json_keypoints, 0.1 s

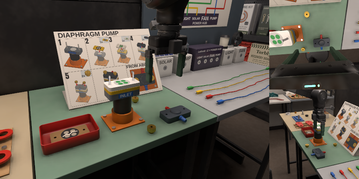R 342 408 156, 0 0 -100, 74 -67 0, 110. Camera -204 329 340, 87 29 -40, 32 -95 1
{"arm": {"points": [342.6, 407.5, 275.5, 294.1, 451.4, 155.8, 390.3, 364.0, 155.3]}}

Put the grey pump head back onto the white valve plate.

{"arm": {"points": [353.0, 387.0, 233.3, 304.8, 430.7, 113.3, 401.1, 343.3, 113.2]}}
